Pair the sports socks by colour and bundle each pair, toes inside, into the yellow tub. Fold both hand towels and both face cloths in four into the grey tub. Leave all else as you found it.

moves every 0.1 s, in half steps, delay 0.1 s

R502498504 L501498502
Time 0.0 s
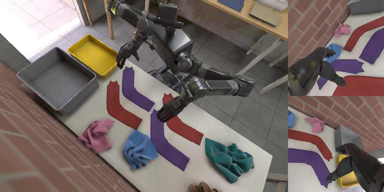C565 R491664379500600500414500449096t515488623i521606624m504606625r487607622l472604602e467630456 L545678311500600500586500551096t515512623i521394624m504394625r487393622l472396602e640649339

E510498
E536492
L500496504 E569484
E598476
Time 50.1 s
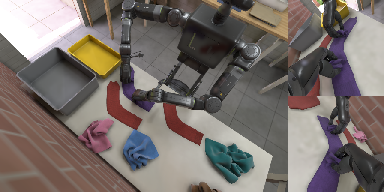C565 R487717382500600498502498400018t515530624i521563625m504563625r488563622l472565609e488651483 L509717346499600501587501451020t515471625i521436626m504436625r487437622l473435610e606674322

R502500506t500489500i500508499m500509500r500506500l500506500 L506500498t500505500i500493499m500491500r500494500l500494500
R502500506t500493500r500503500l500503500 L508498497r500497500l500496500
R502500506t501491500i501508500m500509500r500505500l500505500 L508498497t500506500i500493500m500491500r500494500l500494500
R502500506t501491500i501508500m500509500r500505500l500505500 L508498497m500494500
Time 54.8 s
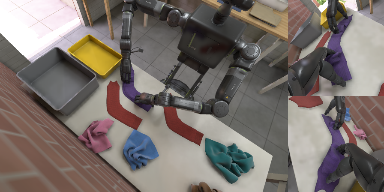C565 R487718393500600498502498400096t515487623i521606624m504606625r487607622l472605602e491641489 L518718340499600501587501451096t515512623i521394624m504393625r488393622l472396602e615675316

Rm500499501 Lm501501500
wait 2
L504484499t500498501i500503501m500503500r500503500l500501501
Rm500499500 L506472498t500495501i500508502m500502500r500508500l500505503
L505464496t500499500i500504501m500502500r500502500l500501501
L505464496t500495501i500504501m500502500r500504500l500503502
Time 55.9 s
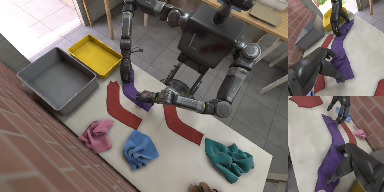C565 R487718393500600498502498400096t515487623i521606624m504606625r487607622l472605602e491641489 L519708339499600501587501451083t515500626i521405626m504400625r488402622l472402606e616671314

L505464496m500505500
L505468496t500501499i500501500
Rm501500500 L503478498t500500499
L504490499t500498500
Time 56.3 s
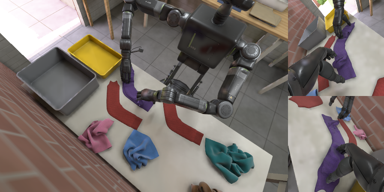C565 R487718393500600498502498400096t515487623i521606624m504606625r487607622l472605602e491641489 L520701339499600500587501451082t515503625i521406625m504405625r488405622l472404607e615668312

Lt500495501i500504500m500502500
Lt500499500i500501500m499500500
L501500502t500497500i500502500m500501500r500503500l500502501
L492500506t500502499m500502500r500501500
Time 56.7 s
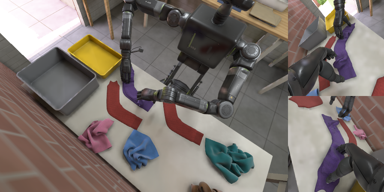C565 R487718393500600498502498400096t515487623i521606624m504606625r487607622l472605602e491641489 L520700339499600501587501451078t515500625i521408625m504407625r488405622l472404607e615668312

Rm500499500 L484500512499502498500t500498499i500503500m500504500r500504500l501504502
L481500515499504498500t500497500
L481500515t500495500i500504500m500505500r499504500l500504501
L480500513500502500500t500495500r499504500
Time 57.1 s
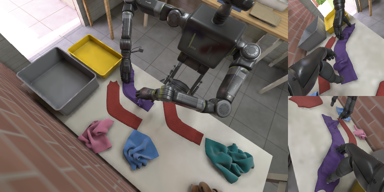C565 R487718393500600498502498400096t515487623i521606624m504606625r487607622l472605602e491641489 L517701341500600500586500450074t515498624i521410625m504410625r488409622l473408608e612667314

L483500514499502498500t500493500i500503500m500502500r500505500l500504501
L484504512499502498500t500499500m500502500r500501500
Rm499500500 L484504512t500496500i500505500m500505500r500505500l500504500
L486506511498502501500t500499500i500501500m500501500l500503500
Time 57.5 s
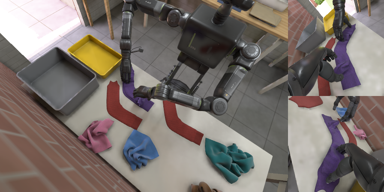C565 R487718393500600498502498400096t515487623i521606624m504606625r487607622l472605602e491641489 L513701343501600500586499448064t515492625i521413625m504413625r487413622l472413609e607666316

L487506510t500489500i500505500m500502500r500505500l500503500
L491506507499502498500t500499500i500502500m500502500r500502500
Rm500499500 L491506507t500496500i500505500m500505500r500505500l500505500
L494508505t500497500i500505500m500505500
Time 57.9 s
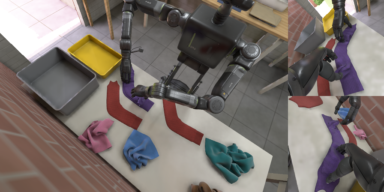C565 R487718393500600498503498400096t515487623i521606624m504607625r487607622l472605602e491641489 L510703345501600499585498447054t515486625i521418625m504416625r487418622l472416609e604666319

L496508505i500505500m500505500r500505500l500504500
L498508504500502500500t500496500i500505500m500505500r500504500l500503500
L498508501i500502500m500501500
Rm500499501 L500510500t501488498i500507499m500503499
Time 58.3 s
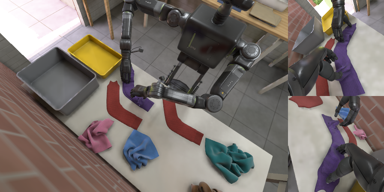C565 R487718393500600498503498400096t515487623i521606624m504606625r487607622l472605602e491641489 L508705346502600499585498447045t515483625i521424625m504423625r487424622l472422609e602667320

L503512500t500499500i500501500m500502500
L503514500t500495499i500503500m500503500
L502516499t499504500i500498500m500501500
L502518499t500503500
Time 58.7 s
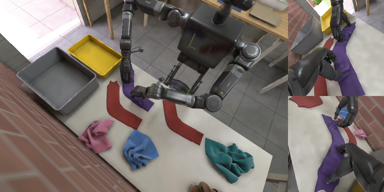C565 R487718393500600498503498400096t515487623i521606624m504606626r487607622l472605602e491641489 L508708346502600499584498446037t515478624i521427625m504426625r487425622l472423609e602668321

L503522500e501504502
L503524500
L503524500
L503526500
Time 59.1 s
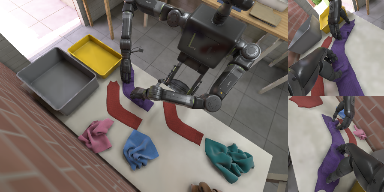C565 R487718393500600498502498400096t515487623i521606624m504606626r487607622l472605602e491641489 L508713346502600499584498446039t515481624i521426625m504426625r487425622l472423609e603669321

L503524500t500503500i500497500m500497500r500498500l500498500
Rm501500500 L504514499
L506504498t500503500i500497500m500497500r500497500l500497500
L506502495t500505501i500496501m500496501r500496500l500497500
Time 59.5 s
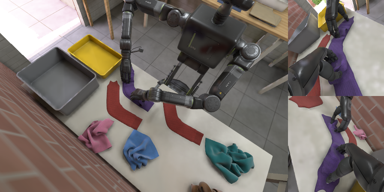C565 R487718393500600498502498400096t515487623i521606624m504606626r487607622l472605602e491641489 L508717346502600499584498446043t515482624i521424625m504424625r487424622l472421609e603672322

L508502497t500505501i500496501m500496501l500497500
Rm500499500 L508500497t500508500i500493500m500493500r500496500l500496500
L509502495t500505500i501495500m500495500r500499500l500498500
L508502497t500508499i501492499m500492500r500496500l500496500
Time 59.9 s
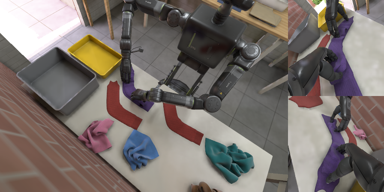C565 R487718393500600498502498400096t515487623i521606624m504607625r487607622l472605602e491641489 L509717346502600499584498446051t515486625i521420626m504420625r487420622l472417609e604672322

Rm499500500 L508500497t500503500
L508500497t500503500i500492499m500492500r500494500l501497500
L508500497i500494500m500493500l500497500
L508500497t500503500i500493500m500492500r500495500l500496499
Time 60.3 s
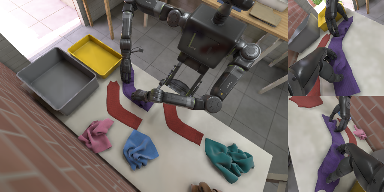C565 R487718393500600498502498400096t515487623i521606624m504607625r487607622l472605602e491641489 L510717345502600499584498446065t515493624i521413625m504413625r487415622l472413609e605672321

L508500497
L508500497t500504500i500495500m500494501r500496500l500496499
Rm500499500 L508500497t500504500r500497499
L508500497t500505500i500495500m500495500r500495499l500493498
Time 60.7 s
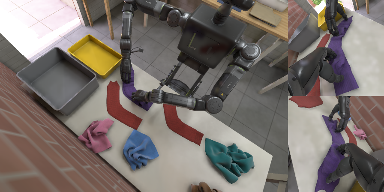C565 R487718393500600498502498400096t515487623i521606624m504607625r487607622l472605602e491641489 L511717344502600499584498446075t515496624i521406625m504406625r487410622l473411609e606672320

L508500497t500504500m500496500r500496500l500495498
L508500497t500504500i499496500m500495500r500495500l500495498
Rm501500500 L508500497t500504500i499497500m500495500l500496498
L508500497t500504500i499497500m500495500r500496500l500496498
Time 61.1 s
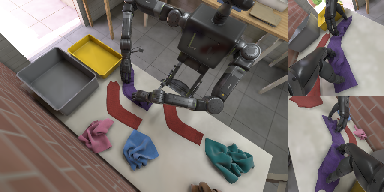C565 R487718393500600498502498400096t515487623i521606624m504606625r487607622l472605602e491641489 L512717344502600499584498446086t515501624i521400625m504401625r487404622l472404607e607673320

L508500497t500504500i500497500m500496500r500496500
L506500495t500504500i500497499m500496500r500496500l499496498
L506500495t500503500i500497499m500496500r500496500l499496498
L508500497t500503499i500497499m500496500r500496500l499495497
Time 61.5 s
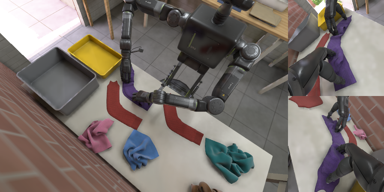C565 R487718393500600498502498400096t515487623i521606624m504607625r487607622l472605602e491641489 L513717343502600499584498446096t515507624i521396625m504396625r487400622l473402606e608673319

Rm500499501 L508500497t500503499i501495498m500496500r500496500l499495497
L508500497t500504499i501494498m500496500r500496500l500495497
L508498497i501497498
L508486497i500498499
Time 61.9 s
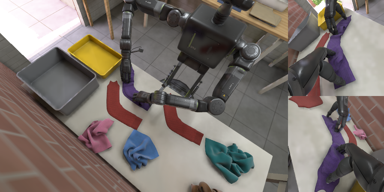C565 R487718393500600498502498400096t515487623i521606624m504606626r487607622l472605602e491641489 L514717342502600499584498446096t515511623i521394624m504391625r487394622l472400604e609673319

L508472497i500501501m500500501
L506462495m500502501
L508460494m500504500
Rm499500500 L508460494
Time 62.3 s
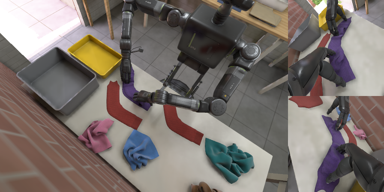C565 R487718393500600498502498400096t515487623i521606624m504606626r487607622l472605602e491641489 L516713342502600499584498446096t515512623i521394624m504390625r487393622l473398604e610671317

L509462495
L508460497
L508464497
L505478496
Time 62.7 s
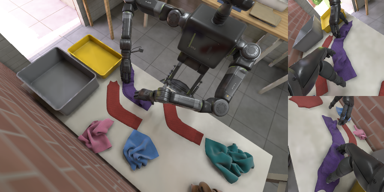C565 R487718393500600498502498400096t515487623i521606624m504606626r487607622l472605602e491641489 L517705341502600499584498446096t515512623i521394624m504393625r487393622l473398604e611668315

hold
hold
Rm500499499
Lt500497501i500503501m500503500r501503500l499499500
L500498500t500496501i500505502m500502500r501504500
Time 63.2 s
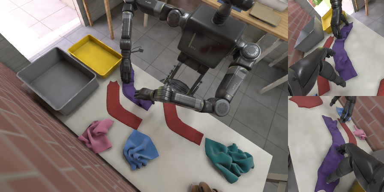C565 R487718393500600498503498400096t515487623i521606624m504606625r487607622l472605602e491641489 L517703340502600499584498446096t515512623i521394624m504393625r487393622l473398604e611667314

Rm501500500 L497498500t500490503i500510503m500503501r500506500l499502501
L496500501501500502500t500497501i500504501m500505501r500503500
Rm501500501 L496502501t500494501i500502500m500502500r500505500l500504502
Rm500500501 L496504501t500484502i500505501m500504500
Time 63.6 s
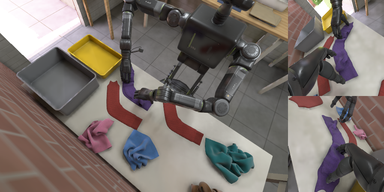C565 R487718393500600498502498400096t515487623i521606624m504606624r487607622l472605602e491641489 L516703340502600499584498446090t515505625i521402627m504397626r488399622l472400604e610667315

L497504500t500499499i500502499r500504500l500499500
L498504501500500503500t500502499i500502499m500504500r500505500l501500500
L497504500t500505498i500502499m500506500r500505500l501503502
L497506500t500499499i500503499r500505500l500504502
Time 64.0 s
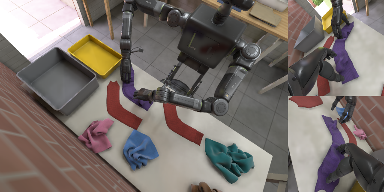C565 R487718393500600498502498400096t515487623i521606624m504606625r487607622l472605602e491641489 L515704340501600499584499446082t515500625i521405626m504401626r488404622l472401605e610668315

L498508501t500495500i500504500m500506500r500505500l500506503
L500508500t500496500i500505500r500505500l500507503
L500508500t500493500i500506500m500506500r500505500l500504502
L500508500501500502500t500496500i500505500r500505500l500507501
